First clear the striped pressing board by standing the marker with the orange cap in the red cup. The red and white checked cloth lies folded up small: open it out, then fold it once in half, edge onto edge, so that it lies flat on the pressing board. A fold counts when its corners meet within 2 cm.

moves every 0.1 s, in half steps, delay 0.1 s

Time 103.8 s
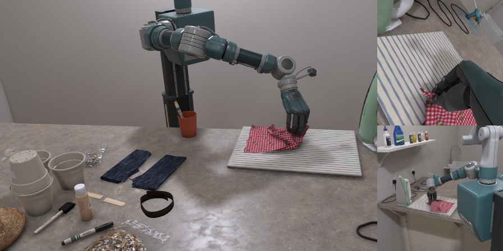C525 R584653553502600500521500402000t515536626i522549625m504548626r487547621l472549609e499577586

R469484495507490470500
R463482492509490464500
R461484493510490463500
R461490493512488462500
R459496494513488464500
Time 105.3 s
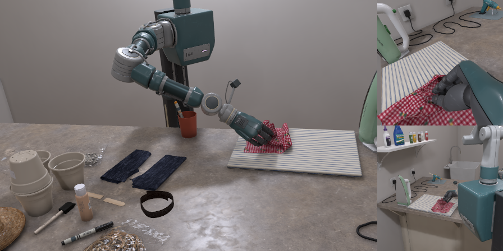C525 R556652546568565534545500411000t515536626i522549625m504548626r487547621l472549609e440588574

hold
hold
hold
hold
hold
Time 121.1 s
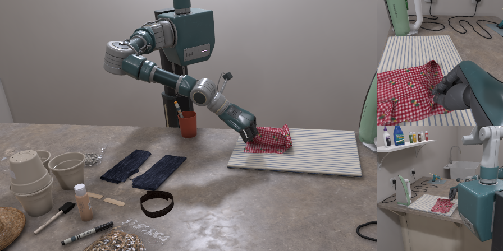C525 R542648544540585535568499427000t514539625i522548625m504546625r487547622l472549610e434582575

R477520481520520476500
R478522483519520477500
R477524486517520478500
R483518487512516481500
R489512493507510489500e483544515
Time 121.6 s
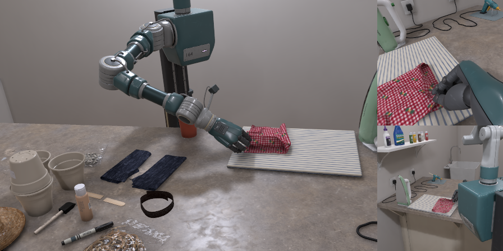C525 R536654539563566540553500415000t514539625i522547625m504546625r487547622l472549610e424597580

R496504498503504493500
R499502503t503515495i498493497
Rt502514496i498494498m500498499
Rt503515495i499493497l498500500
Rt503516495
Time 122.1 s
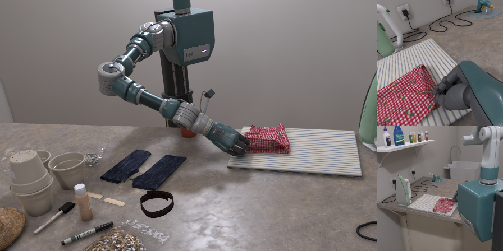C525 R536654538566564540552500414000t513539625i521548625m504546625r487547622l474549609e423601581

Rt503517494m500497498
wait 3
Rt503515495
Rt502509496i498497498m500502499r500504500l498502500
Rt502498499i499507501m500510501r500511501l497511501
Rt502490500i499514501m500512501r500513500l498516500
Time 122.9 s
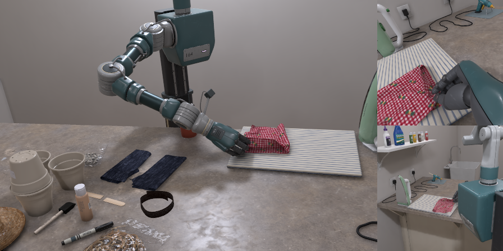C525 R536654538566564540552500415000t513541624i522551625m504550625r487551622l474551609e423601581

Rt502489500i499514500r501508500l497514501
Ri499508499m500508500r500508499l498508500
Rl498507500
Rl498508500
hold
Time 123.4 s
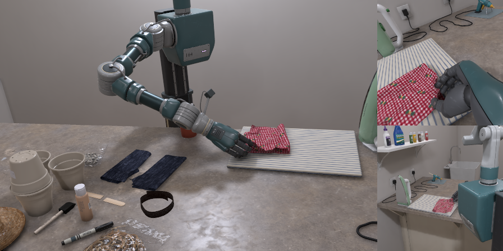C525 R536654538566564540552500414018t515530624i521564625m504562625r487563621l474565609e423601581

Rl497504500
hold
R499498503l497501500
R498498501
R492496498l497500501e494512506
R487494494e491512508
R483488492499502505500l497499501e490498503
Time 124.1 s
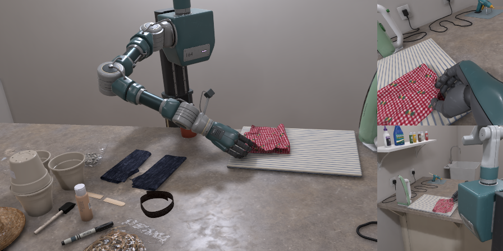C525 R535654537566564540552500414018t515530624i521564625m504563625r487564621l472569609e422602582

R486480492495502510500l498498500e493478497
R492466495490502518500l500497500e500444488
R499456498487504524500l502498500e508422486
R505448504483506529500e512410486
R508448509482506532500
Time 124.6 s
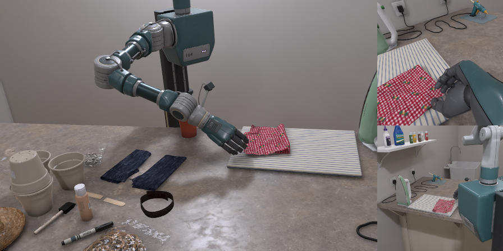C525 R531649535559573534550501413018t515530624i521564625m504563625r487564621l471567610e422592580

R513448518481504535500
R522442524481502535500
R532442537481502535500
R536440544481502535500
R537442545481500535500
